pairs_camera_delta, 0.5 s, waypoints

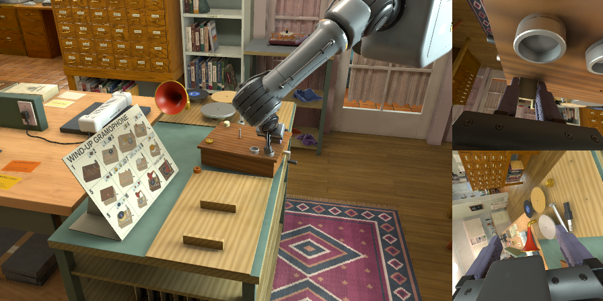R 332 -419 1682, -63 12 77, 40 90 19, 94. L 184 -45 1490, 26 30 92, -93 -17 32, 30. Base. Camera 798, -1 -87 -49

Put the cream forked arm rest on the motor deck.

R: position x=+0 y=+0 z=+0 | L: position x=+0 y=+2 z=+1 rotation rx=+0.1 ry=+0.0 rz=+0.0 grip=+13 | base forward=+0 left=+0 turn_left=+0.0
